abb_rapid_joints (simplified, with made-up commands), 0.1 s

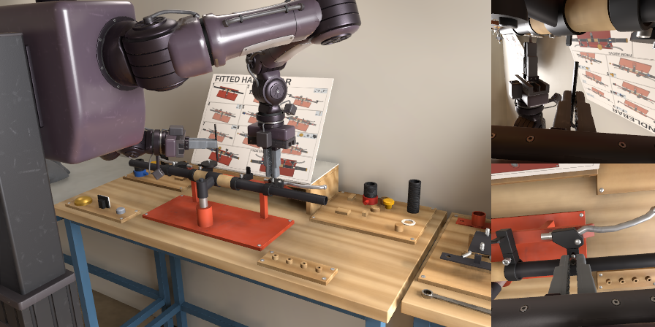R joints 107 48 -119 112 -70 4 -28, 457 -217 149, 0 0 -100, 0 -100 0, 8. L joints 64 47 -121 121 43 -13 50, 448 -39 206, 61 -79 -9, 79 61 -1, 5. Torso joints 808. Base. Camera -479 -784 545, 78 54 -32, 55 -83 -5
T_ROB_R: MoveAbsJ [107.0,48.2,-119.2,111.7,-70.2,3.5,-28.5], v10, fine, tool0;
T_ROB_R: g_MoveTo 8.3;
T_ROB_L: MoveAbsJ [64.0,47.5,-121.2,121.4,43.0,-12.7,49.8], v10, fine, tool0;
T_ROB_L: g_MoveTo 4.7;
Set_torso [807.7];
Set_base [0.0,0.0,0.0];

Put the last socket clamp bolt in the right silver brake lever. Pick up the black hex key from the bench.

T_ROB_R: MoveAbsJ [106.8,48.2,-119.2,111.6,-70.1,3.4,-28.5], v10, fine, tool0;
T_ROB_R: g_MoveTo 0.3;
T_ROB_L: MoveAbsJ [64.1,47.5,-121.2,121.3,43.0,-12.7,49.8], v10, fine, tool0;
T_ROB_L: g_MoveTo 0.0;
Set_base [0.1,0.0,0.0];
